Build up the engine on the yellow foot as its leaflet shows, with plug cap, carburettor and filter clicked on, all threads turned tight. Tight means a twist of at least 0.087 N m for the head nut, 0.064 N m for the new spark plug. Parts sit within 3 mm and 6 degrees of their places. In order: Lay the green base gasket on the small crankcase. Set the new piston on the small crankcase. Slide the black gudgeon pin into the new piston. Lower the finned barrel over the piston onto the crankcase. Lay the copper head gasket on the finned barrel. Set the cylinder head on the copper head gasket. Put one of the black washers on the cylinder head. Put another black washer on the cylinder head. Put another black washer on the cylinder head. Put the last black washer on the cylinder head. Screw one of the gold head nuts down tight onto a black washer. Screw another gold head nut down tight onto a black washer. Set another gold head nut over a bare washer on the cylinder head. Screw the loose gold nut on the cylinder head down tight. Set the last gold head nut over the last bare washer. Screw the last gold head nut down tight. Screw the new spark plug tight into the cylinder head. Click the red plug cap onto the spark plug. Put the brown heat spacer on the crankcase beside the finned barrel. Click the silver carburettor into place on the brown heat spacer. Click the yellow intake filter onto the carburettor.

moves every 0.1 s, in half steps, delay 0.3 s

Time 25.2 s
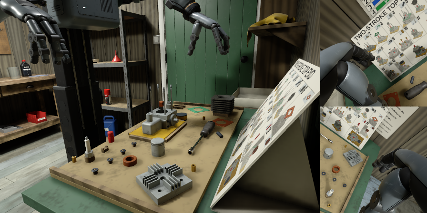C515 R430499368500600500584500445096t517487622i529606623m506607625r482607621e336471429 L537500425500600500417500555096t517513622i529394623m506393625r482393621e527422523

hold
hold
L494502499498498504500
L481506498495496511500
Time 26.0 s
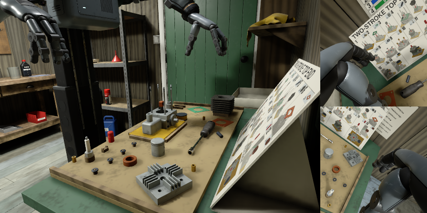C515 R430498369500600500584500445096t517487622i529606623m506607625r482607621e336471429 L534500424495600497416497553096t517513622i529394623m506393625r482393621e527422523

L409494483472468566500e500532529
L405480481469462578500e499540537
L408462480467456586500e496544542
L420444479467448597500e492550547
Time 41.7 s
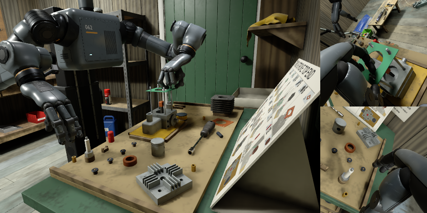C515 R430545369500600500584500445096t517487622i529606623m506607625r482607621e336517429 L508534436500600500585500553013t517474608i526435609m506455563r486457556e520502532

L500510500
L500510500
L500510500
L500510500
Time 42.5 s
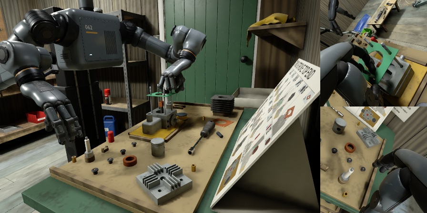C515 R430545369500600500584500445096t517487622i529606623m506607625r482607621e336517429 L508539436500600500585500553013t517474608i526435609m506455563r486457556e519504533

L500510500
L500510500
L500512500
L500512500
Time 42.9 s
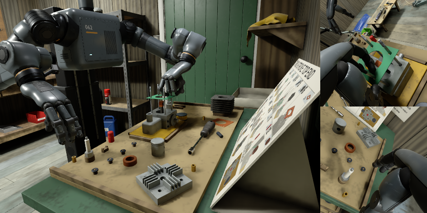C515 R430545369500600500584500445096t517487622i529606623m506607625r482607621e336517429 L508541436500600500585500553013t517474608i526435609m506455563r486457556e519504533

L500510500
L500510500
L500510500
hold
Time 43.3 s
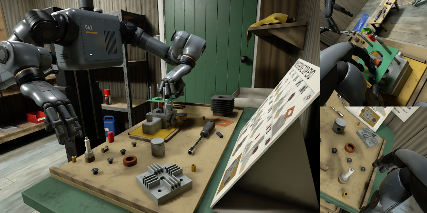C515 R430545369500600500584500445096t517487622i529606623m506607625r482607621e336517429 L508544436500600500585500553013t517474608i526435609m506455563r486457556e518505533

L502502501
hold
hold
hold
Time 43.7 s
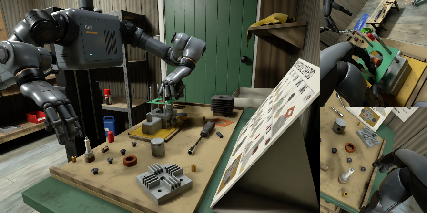C515 R430545369500600500584500445096t517487622i529606623m506607625r482607621e336517429 L508545436500600500585500553013t517474608i526435609m506455563r486457556e518506533

Rm500493500r500499500
Rm500467495r502480501
Rm500445474r504449488
Ri500499500m500450458r505439458
Rm500474462r503460449
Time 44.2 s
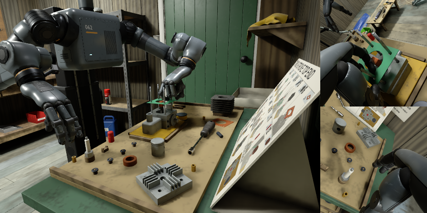C515 R430545369500600500584500445096t517487622i529606623m506601625r482605621e336517429 L508545436500600500585500553013t518474608i526435609m506455563r486457556e518506533

Rm500492480r500487463
Rm500498493 L500500500
Rm500499495r500500495
Rm500500496 Lt501496498i500504498
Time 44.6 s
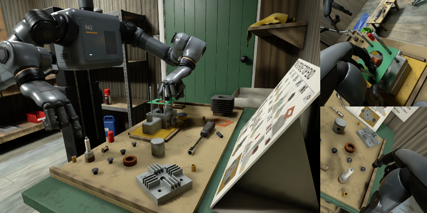C515 R430545369500600500584500445071t517487622i529605624m506545582r487540576e336517429 L508545436500600500585500553013t518474608i526435609m506455563r486457556e518506533

Lt500499499i500501499
Lt500501500i500499500
Lt500502500i500499500
Lt500503500i500498500
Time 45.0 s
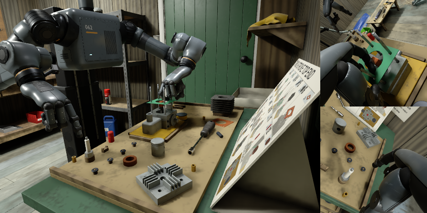C515 R430545369500600500584500445071t517487622i529605624m506544575r487540567e336517429 L508545436500600500585500553013t518474608i526435609m506455563r486457556e518506533

Lt500504500i500495500m500501502r500501502
Lm500501506r500502506
Lm500501509r500502508
Lm500501507r500502506
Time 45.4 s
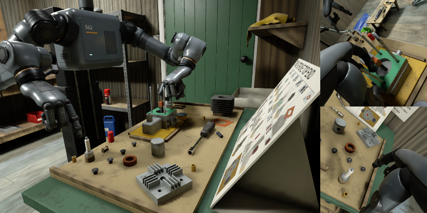C515 R430545369500600500584500445071t517487622i529605624m506544575r487540567e336517429 L508545436500600500585500553017t517477608i526432609m506456563r486457556e518506533

L499494502m500500505r500500504
L499486502m500499503r500500503
L500470500
L500456500
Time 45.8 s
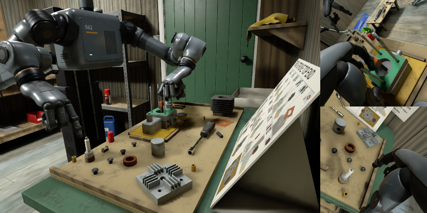C515 R430545369500600500584500445071t517487622i529605624m506544575r487540567e336517429 L508545436500600500585500553019t517479608i526429609m506457572r487460564e518506533

L500444500m500500501
L500440500
L500452500
L500470500
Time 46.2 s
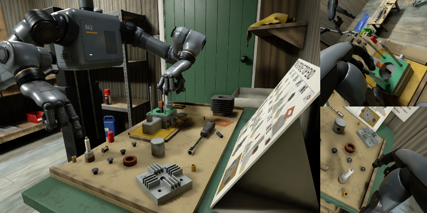C515 R430545369500600500584500445071t517487622i529605624m506544575r487540567e336517429 L508538436500600500585500553020t517479608i526429609m506456574r487460567e519504533

L500484500
hold
L500500500
hold
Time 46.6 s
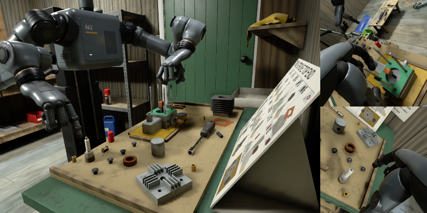C515 R430545369500600500584500445071t517487622i529605624m506544575r487540567e336517429 L508529436501600500585500553020t517479608i526429609m506456575r487460567e521500532

hold
Lt500502503i500496505
Lt499510511i501486513
Lt499523515i502474515
Lt500528510i502472508
Lt501522502
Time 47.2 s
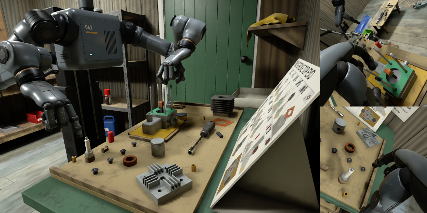C515 R430545369500600500584500445071t517487622i529605624m506544575r487540567e336517429 L508529436500600500585500553026t517482613i527423616m506456575r487460567e521500532

hold
Lt500505499
Li500499500
hold
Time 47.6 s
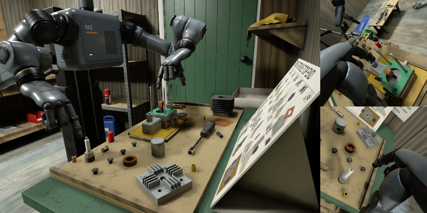C515 R430545369500600500584500445071t517487622i529605624m506544575r487540567e336517429 L508529436500600500585500553068t517511622i529396624m506456575r487460567e521500532

L498498499t500497501i499507501
L493488492497496501500t500492502i499512501
L484476482496494500500t500487502i499512501
L473474457494490499500t500489501i499512500
L466482430492486498500t500489500i499512500
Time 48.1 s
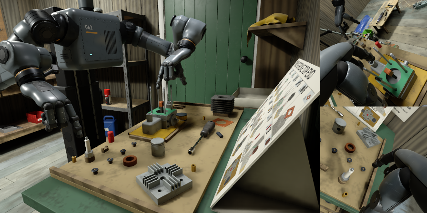C515 R430545369500600500584500445071t517487622i529605624m506544575r487540567e336517429 L508528436500600500585500553070t517513622i529397624m506456575r487460567e521500532

L466508410490484498500t500490500i499511500
L470534398487484499500t500490500i500505500
L475556396487482499500t500499500i500502500
L479566398487482499500t500494500i499508499m500500498r500500499e472518441
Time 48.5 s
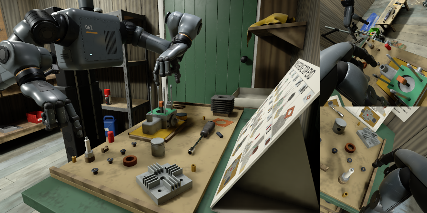C515 R430545369500600500584500445071t517487622i529605624m506544575r487540567e336517429 L503524427501600496580502560046t517498624i527414625m506456575r487460567e520500526

L481574401487482500500t500499500i500501500m500501500r500500501
L484576405487482500500m500500501r500500501
L484578409487484499500i500499500m500500501
L485572418487484499500t500498500i500499500
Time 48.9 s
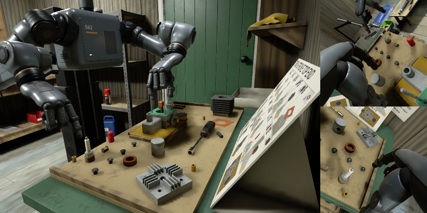C515 R430545369500600500584500445071t517487622i529605624m506544575r487540567e336517429 L497536402502599488571507570033t517489624i526424625m506456574r487460566e513504509

L488556440489488499500
L493536462492492498500
L498518481
hold
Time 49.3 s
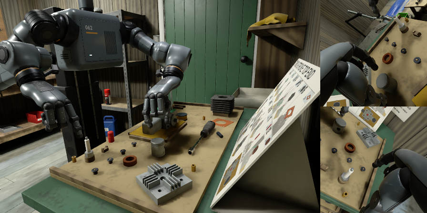C515 R430545369500600500584500445071t517487622i529605624m506544575r487540567e336517429 L493551383503598481563513577033t517488624i526421625m506456575r487460567e504508498

hold
hold
L501512498
L501522498
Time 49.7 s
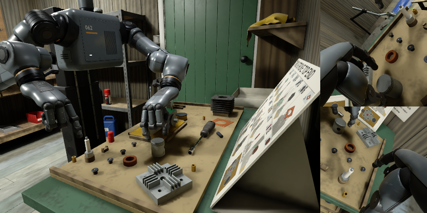C515 R430545369500600500584500445071t517487622i529605624m506544575r487540567e336517429 L492555380504597478561515578032t517487624i526421625m506456575r487460567e502508496

L500526500497502501500
L499522502
L501512503500500500500
hold
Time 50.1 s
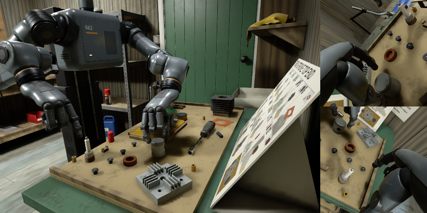C515 R430545369500600500584500445071t517487622i529605624m506544575r487540567e336517429 L493557379504597478561515578032t517487624i526421625m506456575r487460567e501509496

L500500500
Lt500498500i500503500
Lt500496500i500505500
Li500505500
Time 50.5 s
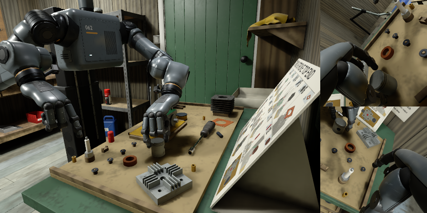C515 R430545369500600500584500445071t517487622i529605624m506544575r487540567e336517429 L493560379504597477561515577032t517487624i526421625m506456575r487460567e500510496

Lt500496500i500505500
Lt500495500i500505500
Li500505500
Lt500495500i500499500
Lt500496499i500504499r500500499
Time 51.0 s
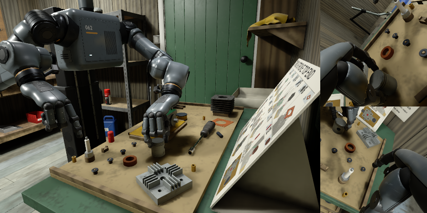C515 R430545369500600500584500445071t517487622i529605624m506544575r487540567e336517429 L493560379504597477561515577025t517483624i526427625m506456575r487460567e500510496

Lt500490498i499511498m500500497r500500497
Lt501486497i499517496
Lt502484497i499516496m500500497r500500497
Lt503483496i499517495m500500497r500500497
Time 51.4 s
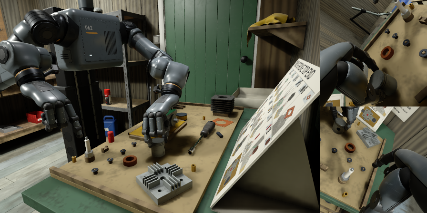C515 R430545369500600500584500445071t517487622i529605624m506544575r487540567e336517429 L493560379504597477561515577022t517480624i526427625m506456575r487460567e500510496

Lm500500497r500500497
Lm500500497r500500497
Lm500500497r500500497
L500498500
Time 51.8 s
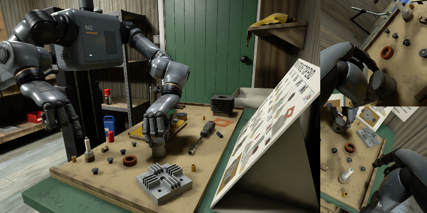C515 R430545369500600500584500445071t517487622i529605624m506544575r487540567e336517429 L493560379504597477561515577020t516479624i526430625m506456571r487460563e500510496

L500494500m500500497r500499497
L498488499
L499480497500506500500m500500497
L497476497500514500500m500499498r500499499
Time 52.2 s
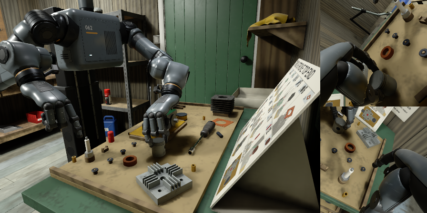C515 R430545369500600500584500445071t517487622i529605624m506544575r487540567e336517429 L493560379504597477561515577020t516480623i526430625m506456567r487460559e500510496

L494478495500516500500
L494484493500514500500
L497492497500510500500
hold
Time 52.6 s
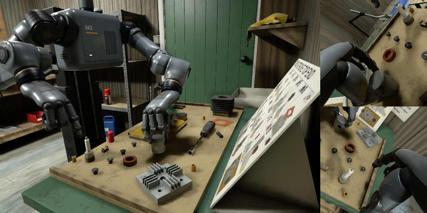C515 R430545369500600500584500445071t517487622i529605624m506544575r487540567e336517429 L492557379503597477565515574020t516480623i526430625m506456564r487458557e501508494

hold
L499500502500498500500
L499502502499494502500
L501504503501492503500t505483497r500499500
